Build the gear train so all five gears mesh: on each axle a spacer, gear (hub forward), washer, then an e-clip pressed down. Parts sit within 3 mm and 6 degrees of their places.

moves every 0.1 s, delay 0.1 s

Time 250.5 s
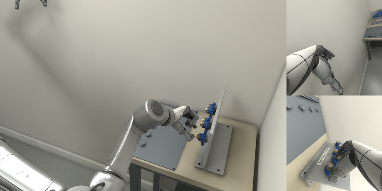C536 R541659410567572484532491594020t516525622i517576624m507547579r489544571e458634318 L363580539500600500413500450104t509510633i525388635m506387635r489387631e280589551

R505479493520494523500
R506481493520495522500
R505489494517496518500
R503494496513497514500
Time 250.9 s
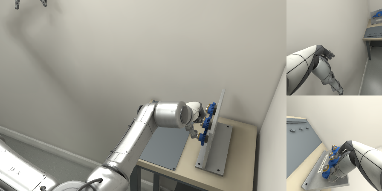C536 R543652409542590511530475592020t516525622i517576624m507547580r489544571e458623314 L363580539500600500413500450104t509510633i525388635m506387635r489387631e280589550

R501498498507498509500
hold
hold
hold
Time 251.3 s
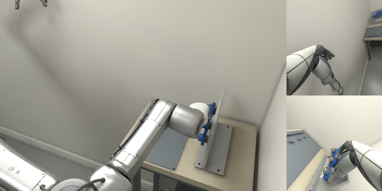C536 R543650408529593523531468590020t516525622i517576624m507547580r489544571e458622315 L363580539500600500413500450104t509510633i525388635m506387635r489387631e280589550

hold
hold
Rt500502501i500504501m500500501
Rt503518504i500519504m499499516r500499508
R499499499t508547500i502553498m497531549r498508536
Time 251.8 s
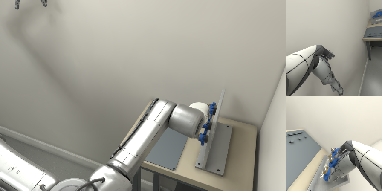C536 R543650408529593523531468590021t516526622i517577624m507547580r489544571e458622315 L363580539500600500413500450104t509510633i525388635m506387635r489387631e280589550

Rt513567484i505560488m497588547r494553557
Rt511555478i511552476m499608512r491600532
Ri509522487m501577482r493595496
Rt503512489i506510491r499552479
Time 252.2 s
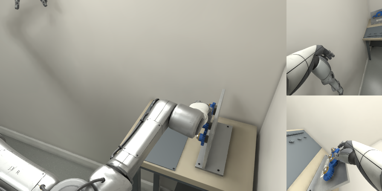C536 R543650408529593523531468590031t527590614i523644614m503630634r482599632e458622315 L363580539500600500413500450104t509510633i525388635m506387635r489387631e280589550

Rt501504496i501499501m500506495r501514490
Rt499496500i494477519m499477514r502494505
Rt497480499i490441531m499426517r503453519
Rt494460490i492413522m502398480r506407498
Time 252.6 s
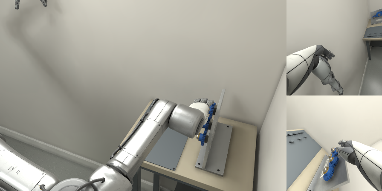C536 R543650408529593523531468590032t530601604i526646614m504653621r482648614e458622315 L363580539500600500413500450104t509510633i525388635m506387635r489387631e280589550

Rt494455484i497432507m503422450r506411457
Rm504468452r504450447
Rt499488489m501496481r502488468
Rt500496496i500495499m500499494
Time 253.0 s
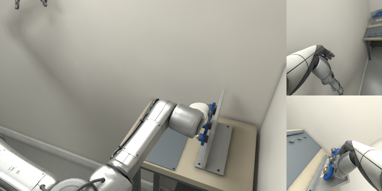C536 R543650408529593523531468590000t523554591i518561637m507548587r488544585e458622315 L363580539500600500413500450104t509510633i525388635m506387635r489387631e280589550

Rt500496498i500495499r500500494
R500502499i500494498m500499498
R502508498501500499500m500500499
R503512497r500500499
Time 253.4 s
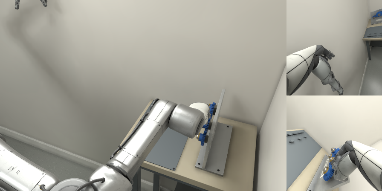C536 R543651408529593523531468590000t523549587i518553635m507547581r489543573e458622315 L363580539500600500413500450104t509510633i525388635m506387635r489387631e280589550

R503513497
R502511498
R501509499
R500506499
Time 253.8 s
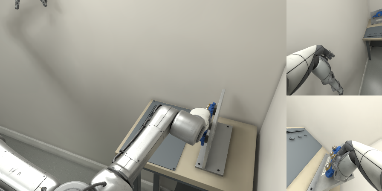C536 R545656407529593524531467589000t523548587i519551634m507547580r489543572e458625315 L363580539500600500413500450104t509510633i525388635m506387635r489387631e280589550

R499505498i500498500
R500507498
R501508498i500499500
R501510499
